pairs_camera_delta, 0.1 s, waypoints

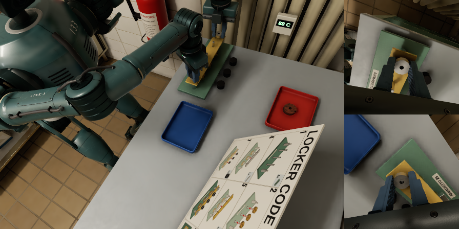R 71 -132 735, 14 49 86, -53 -70 49, 24. L 176 -305 819, 13 49 86, 92 26 -30, 23. Base. Camera 655, -14 -49 -86

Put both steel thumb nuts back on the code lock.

R: position x=+1 y=+1 z=+2 rotation rx=+3.9 ry=+13.7 rz=+23.8 grip=-24 | L: position x=+0 y=-1 z=+1 rotation rx=+2.6 ry=+10.0 rz=+17.7 grip=-23 | base forward=+0 left=+0 turn_left=+0.1
